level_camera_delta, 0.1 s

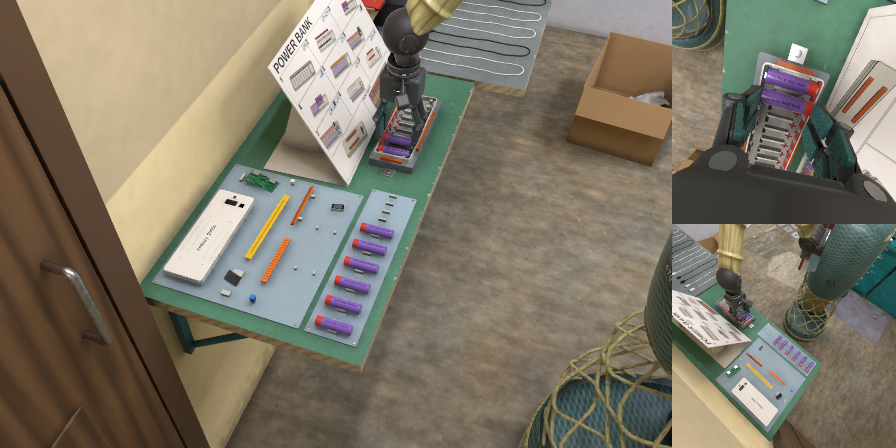R 107 866 1051, -1 100 1, -93 -1 36, 64. Camera 926, -2 74 67, 100 3 0

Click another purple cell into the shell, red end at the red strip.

R500510500500500500490
